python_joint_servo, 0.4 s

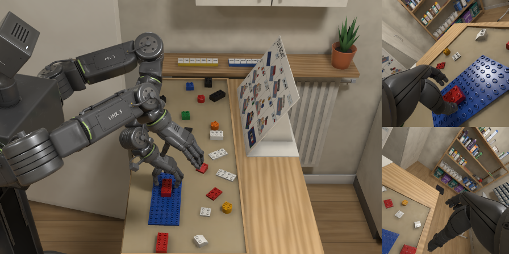R joints 131 19 -110 95 92 -71 75, 537 -9 331, 0 0 -100, 100 0 0, 81, tips 13 -10 103, 18 89 104, 3 90 105, -11 90 102, -24 88 86. L joints 108 36 -132 130 43 -72 120, 448 140 60, 0 0 -100, -98 -21 0, 49, tips 12 -8 104, 20 -69 105, 5 -69 105, -9 -34 51, -18 -33 46. Torso joints 724. Base. Camera 772 -877 1172, -18 75 -64, 97 25 1
right.servo_j([2.286, 0.326, -1.914, 1.657, 1.610, -1.246, 1.313])
right.gripper.move(0.081)
right.move_thumb(0.013, -0.010, 0.103)
right.move_index(0.018, 0.089, 0.104)
right.move_middle(0.003, 0.090, 0.105)
right.move_ring(-0.011, 0.090, 0.102)
right.move_little(-0.024, 0.088, 0.086)
left.servo_j([1.890, 0.636, -2.295, 2.272, 0.755, -1.248, 2.094])
left.gripper.move(0.049)
left.move_thumb(0.012, -0.008, 0.104)
left.move_index(0.020, -0.069, 0.105)
left.move_middle(0.005, -0.069, 0.105)
left.move_ring(-0.009, -0.034, 0.051)
left.move_little(-0.018, -0.033, 0.046)
torso.move(0.724)
base.move(0.000, 0.000, 0.000)

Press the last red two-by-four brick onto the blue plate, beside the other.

right.servo_j([2.286, 0.326, -1.914, 1.658, 1.610, -1.246, 1.314])
left.servo_j([1.883, 0.287, -2.166, 2.044, 0.984, -1.272, 2.143])
left.gripper.move(0.050)
left.move_thumb(0.012, -0.007, 0.104)
left.move_index(0.020, -0.070, 0.105)
left.move_middle(0.005, -0.070, 0.105)
left.move_ring(-0.009, -0.034, 0.053)
left.move_little(-0.018, -0.033, 0.048)
